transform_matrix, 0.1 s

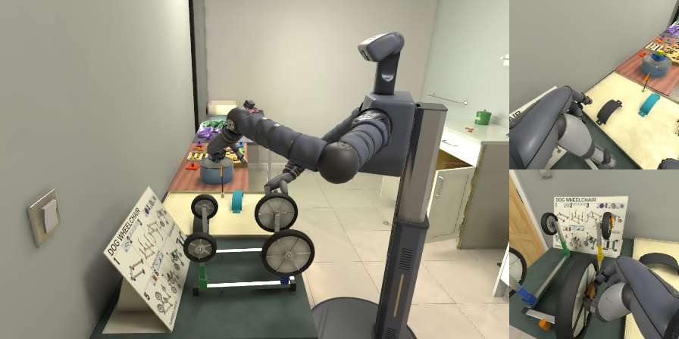R 359 256 983, -23 61 -76, 91 40 4, 8, tips 15 31 124, 15 63 125, 7 45 63, -10 43 56, -22 42 51. L 511 331 1170, -5 -50 -86, -100 9 0, 68, tips 16 10 124, 15 -102 125, 6 -44 75, -10 -41 66, -22 -39 60. Base. Camera 55 1298 1523, 33 -88 -35, -94 -35 1
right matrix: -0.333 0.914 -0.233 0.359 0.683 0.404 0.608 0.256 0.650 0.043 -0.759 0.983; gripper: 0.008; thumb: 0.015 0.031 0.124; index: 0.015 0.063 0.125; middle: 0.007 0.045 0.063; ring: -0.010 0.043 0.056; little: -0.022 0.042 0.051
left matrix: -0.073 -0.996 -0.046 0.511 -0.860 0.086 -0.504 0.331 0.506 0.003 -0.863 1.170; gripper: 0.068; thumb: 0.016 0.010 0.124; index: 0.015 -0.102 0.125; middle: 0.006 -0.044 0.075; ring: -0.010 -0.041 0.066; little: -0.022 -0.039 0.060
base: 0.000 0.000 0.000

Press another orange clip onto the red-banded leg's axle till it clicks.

right matrix: -0.335 0.913 -0.233 0.359 0.682 0.405 0.609 0.255 0.650 0.045 -0.759 0.984; gripper: 0.000; thumb: 0.018 0.064 0.110; index: 0.022 0.029 0.109
left matrix: -0.073 -0.996 -0.046 0.510 -0.860 0.086 -0.503 0.331 0.505 0.002 -0.863 1.170; gripper: 0.072; thumb: 0.016 0.012 0.123; index: 0.016 -0.106 0.124
